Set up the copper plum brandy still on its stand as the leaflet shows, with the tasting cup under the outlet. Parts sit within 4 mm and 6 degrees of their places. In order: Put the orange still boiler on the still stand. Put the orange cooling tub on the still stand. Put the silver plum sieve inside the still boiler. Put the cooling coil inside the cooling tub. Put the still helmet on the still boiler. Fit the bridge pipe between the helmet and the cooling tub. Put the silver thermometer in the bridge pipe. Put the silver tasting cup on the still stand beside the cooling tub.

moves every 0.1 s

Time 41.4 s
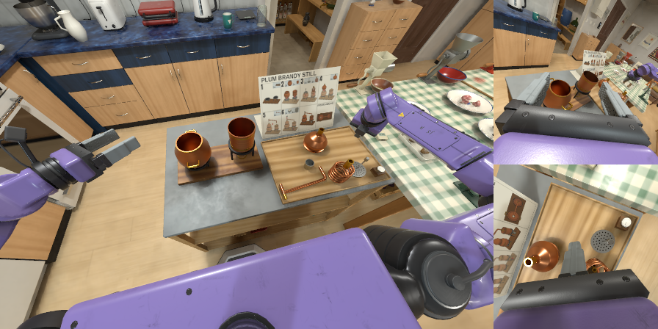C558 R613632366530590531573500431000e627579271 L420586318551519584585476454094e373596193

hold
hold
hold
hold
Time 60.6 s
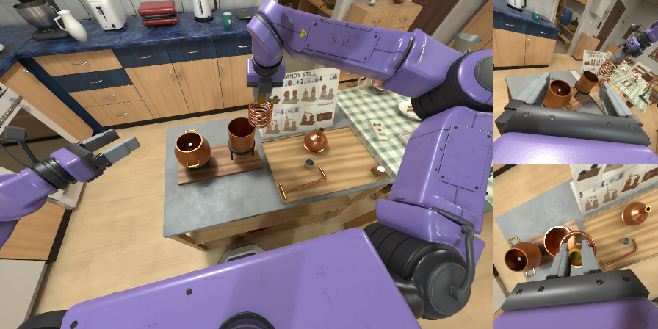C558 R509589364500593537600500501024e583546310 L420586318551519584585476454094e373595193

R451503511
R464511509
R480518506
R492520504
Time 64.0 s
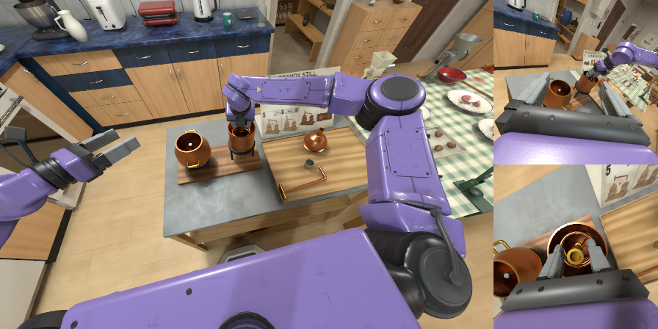C558 R492625369499593536600500502046e570561319 L420586318551519584585476454094e373596193

hold
hold
R500489498e502498499
R501479495
R506469491501500500500
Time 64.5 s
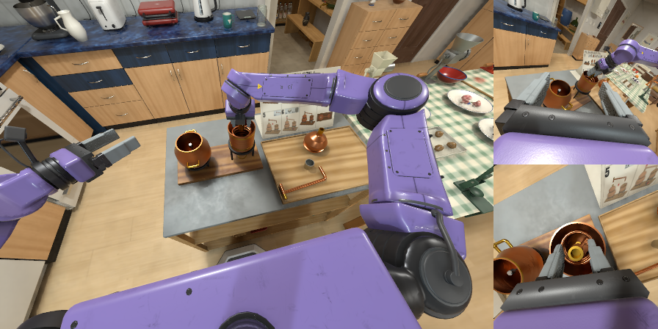C558 R492622368499593536600500502046e570560319 L420586318551519584585476454094e373596193

R513468488501499500500
R524474487502498500500
R536484489502496500500
R550495495503495500500
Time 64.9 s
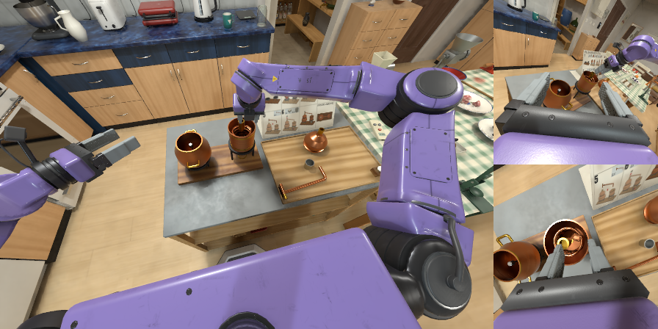C558 R501612364498592538600500505046e579556316 L420586318551519584585476454094e373596193

R560502501503495500500
R566508505503495500500
R567511507502496500500
R567512508502496500500
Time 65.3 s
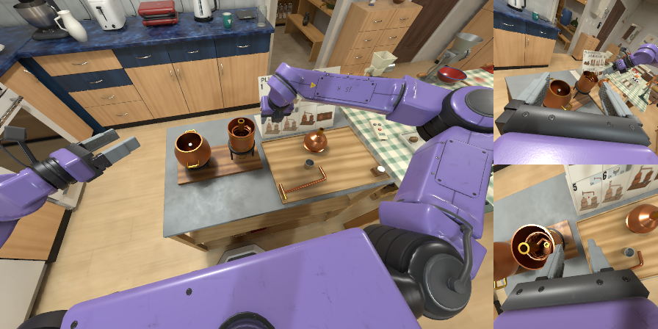C558 R522615366495591541599501511046e598559307 L420586318551519584585476454094e373596193

R567512509502497499500
R567512510
R567513510501498500500
R567514511501498500500
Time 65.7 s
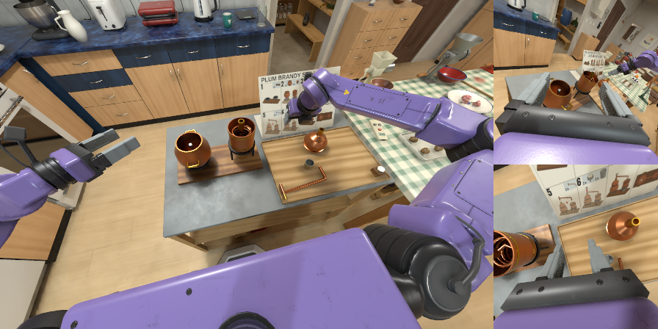C558 R545619370494590543599500514046e612565296 L420586318551519584585476454094e373596193

R567514511
R567515511501499500500
R566515511501499500500
R565517511
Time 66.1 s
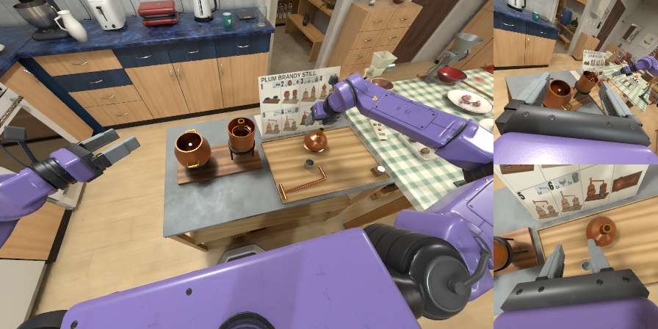C558 R567624374493590544599500516046e621572284 L420586318551519584585476454094e373596193

R562518511
R553518511
R541518511
R526519510
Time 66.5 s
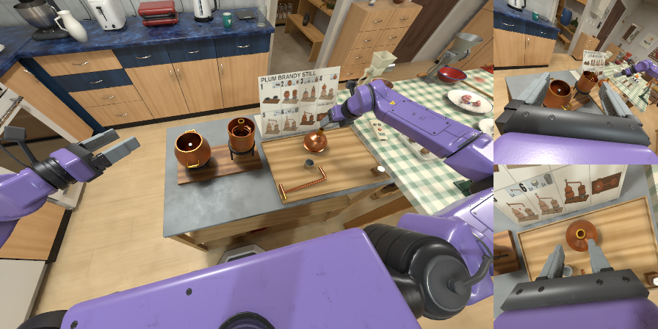C558 R584630378493590544599500516046e624576278 L420586318551519584585476454094e373596193

R513518510
R504513507
hold
hold
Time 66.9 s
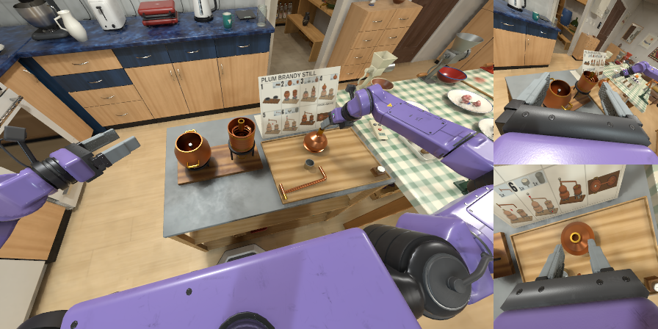C558 R586634380493590544599500516046e624576279 L420586318551519584585476454094e373596193

hold
hold
R499509505
R498518510500499499500
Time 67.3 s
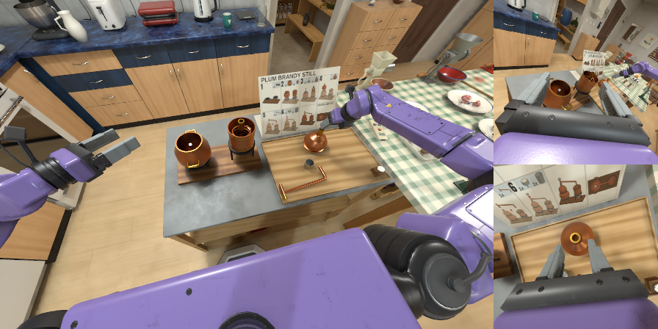C558 R586636381493590544599500516046e624576280 L420586318551519584585476454094e373596193

R497528515
R497531516
R497531515
R498526513
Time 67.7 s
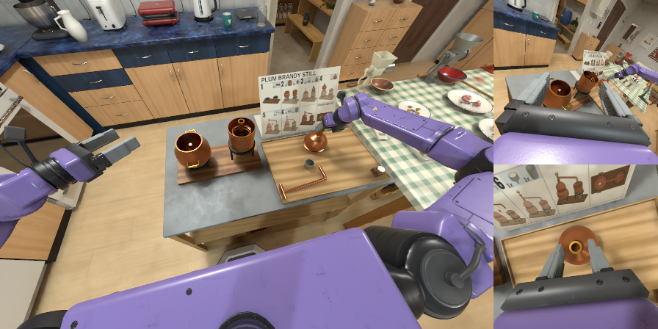C558 R585646386493590544599499516046e620575286 L420586318551519584585476454094e373596193

R499517509
hold
hold
hold
hold
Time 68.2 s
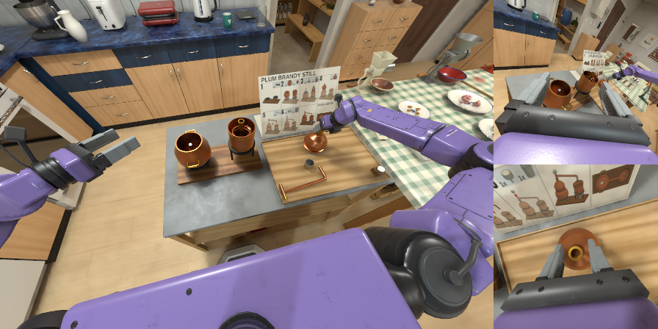C558 R585649387493590544599499516046e618575289 L420586318551519584585476454094e373596193

R500500500500500500460
R500500500500500500460
R500500500500500500466
hold
R499494499
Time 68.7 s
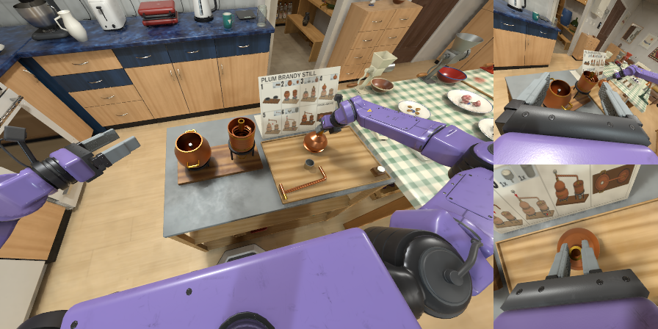C558 R585649387493590544599499516025e619575289 L420586318551519584585476454094e373596193

R497485499
R488472498500499500500
R475460495501498500500
R462452492501495501500e500494500
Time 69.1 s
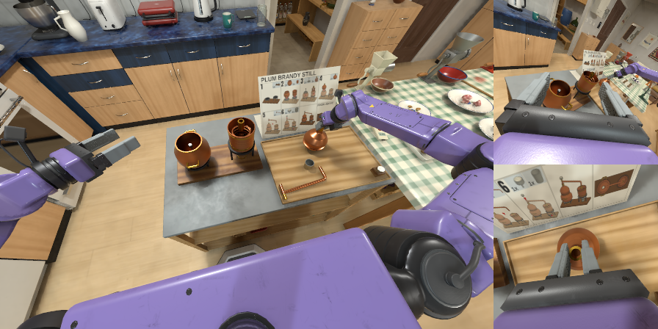C558 R582644387493590543599499517025e619573288 L420586318551519584585476454094e372595193

R454449491501493501500e498494503
R450449491500490501500e495489506
R448450491500488500500e493487509
R447449490500487500500
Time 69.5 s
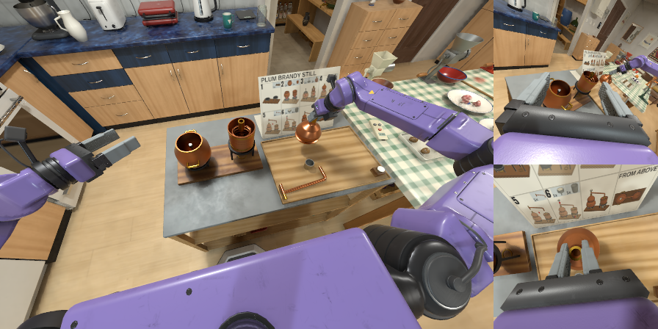C558 R566626383488590543596500527025e618570289 L420586318551519584585476454094e373596193

R447449490501485500500
R446450489501484500500
R446451489501483500500
R445452489500482500500
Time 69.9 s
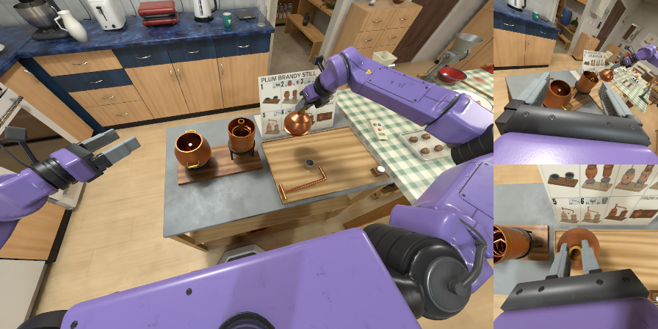C558 R548610380481590540590499543025e613565294 L420586318551519584585476454094e373596193

R444454489500481500500
R443456489500481501500
R441459487501480501500
R439462487501481501500
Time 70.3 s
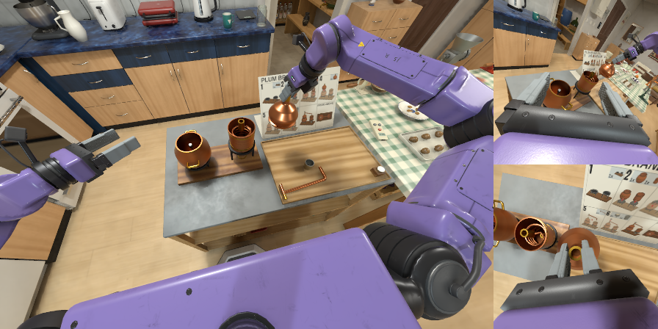C558 R529595376473590535578500562025e605557300 L420586318551519584585476454094e373596193

R438466486500481500500
R436470486500482500500
R434474485501482500500
R433479485501483500500
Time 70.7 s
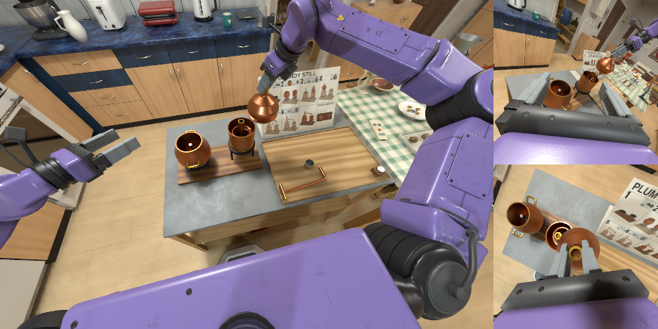C558 R508585371466590528563500578025e593550307 L420586318551519584585476454094e373596193

R432484484501485501500
R432490484500487501500
R431496484500488501500
R432501484500490500500
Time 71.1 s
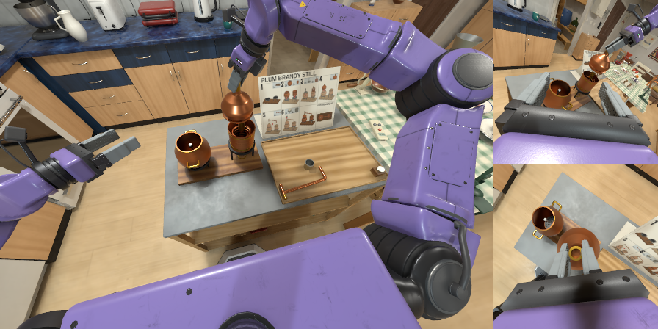C558 R488581367462590523551500586025e578547312 L420586318551519584585476454094e373596193

R432506484500491500500
R433511485501493500500
R434516485501494500500
R436521485501495501500
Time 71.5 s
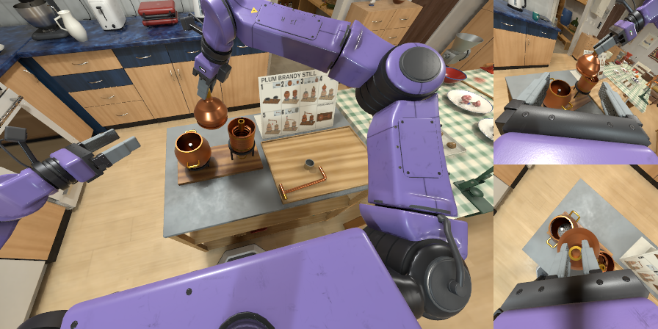C558 R462584361460590518541500591025e560547315 L420586318551519584585476454094e373596193

R438525485500496501500
R445529487500497501500
R454530490
R468529493
